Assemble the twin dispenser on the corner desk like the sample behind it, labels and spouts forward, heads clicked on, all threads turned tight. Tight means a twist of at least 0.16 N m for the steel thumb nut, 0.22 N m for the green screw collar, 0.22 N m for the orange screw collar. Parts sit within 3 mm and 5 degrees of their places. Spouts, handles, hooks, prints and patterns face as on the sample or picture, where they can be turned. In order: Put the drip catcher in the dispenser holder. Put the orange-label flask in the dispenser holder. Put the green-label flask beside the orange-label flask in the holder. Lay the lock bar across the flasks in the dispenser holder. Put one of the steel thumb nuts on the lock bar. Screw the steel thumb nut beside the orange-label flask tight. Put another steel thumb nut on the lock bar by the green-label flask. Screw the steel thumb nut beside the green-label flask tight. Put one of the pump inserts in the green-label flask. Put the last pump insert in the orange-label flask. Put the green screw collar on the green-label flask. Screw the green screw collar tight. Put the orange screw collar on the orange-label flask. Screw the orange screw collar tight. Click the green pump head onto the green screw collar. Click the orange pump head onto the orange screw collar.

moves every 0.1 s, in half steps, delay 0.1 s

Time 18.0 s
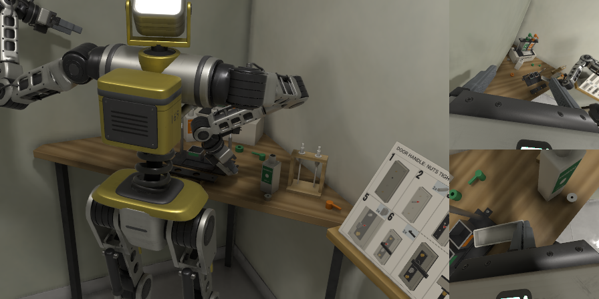C527 R514696607551581530550500414001e550620594 L378599656581544539553475419110e346631592

R466506534500462500500
R467506541501464503500
R469506547499464502500
R468508551500462500500
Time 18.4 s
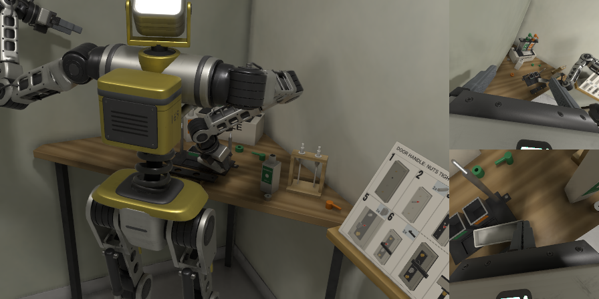C527 R505697614539581544575500434001e546617597 L378599656581544539553475419110e346631592

R470510557500462500500
R471510559500464500500
R477508551502472501500e504502497
R485508537502480501500e507508495
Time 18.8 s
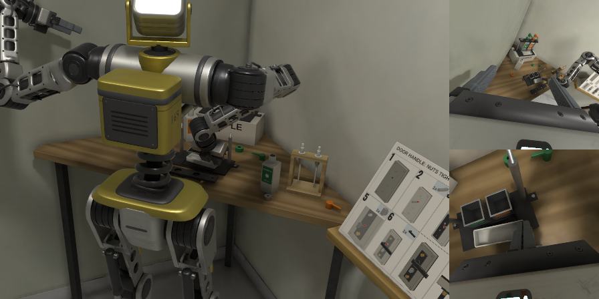C527 R499699627525581553590500457001e544613599 L378599656581544539553475419110e346631592

R492504519e504504497
hold
R500500500
R502500501500500500500
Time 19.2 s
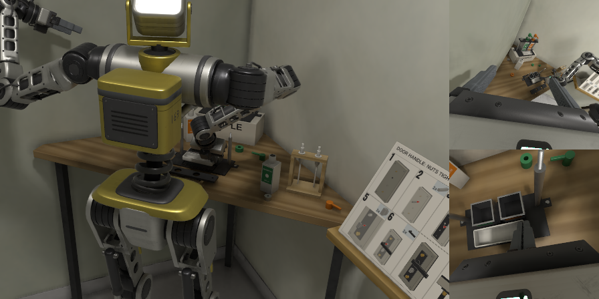C527 R496700632520581556594500466001e545614598 L378598656581544539553475419110e346630592

hold
R500502500499500502500
R500510500493498505500
R500516500486498509500
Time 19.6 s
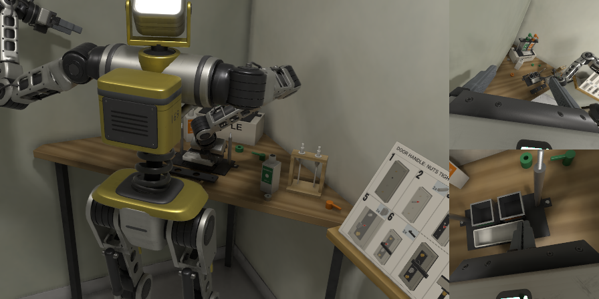C527 R496700632519581555594501466001e545614598 L378599656581544539553475419110e346630592

R499516502489500508500
R500512500493500505500
R504508502
R505504503500500500500
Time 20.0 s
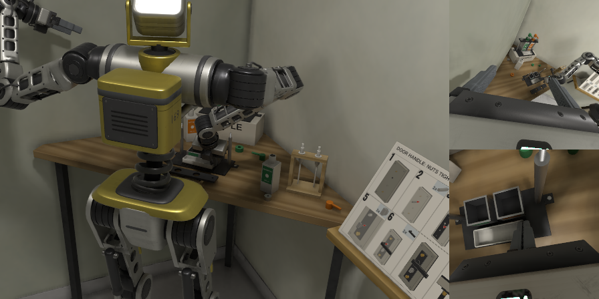C527 R497704632515586549594503466001e547614598 L378599656581544539553475419110e346630592

R503504499507500495500
R499504497514500491514e489524499
R498504499511500492500
R498502499505502496500
